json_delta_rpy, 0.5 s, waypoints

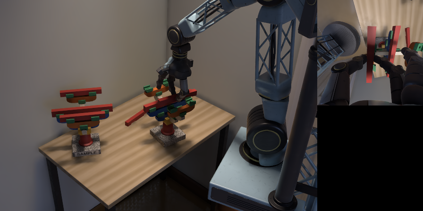R 465 -143 311, 3 -1 -100, 83 -55 3, 13, tips 0 -19 175, 30 94 176, 0 17 178, -30 94 177. Camera -102 1186 1226, 36 -74 -56, -89 -45 1

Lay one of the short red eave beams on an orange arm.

{"arm": {"position": {"x": -5.7, "y": -33.9, "z": -35.3}, "rotation": {"roll": -0.4, "pitch": 0.3, "yaw": 2.5}, "grip": 0.00, "thumb": {"thumb_x": 0.0, "thumb_y": 20.0, "thumb_z": -9.0}, "index": {"index_x": 0.0, "index_y": 0.1, "index_z": -0.1}, "middle": {"middle_x": 0.0, "middle_y": -32.8, "middle_z": -16.9}, "ring": {"ring_x": 0.0, "ring_y": -0.1, "ring_z": 0.1}}}
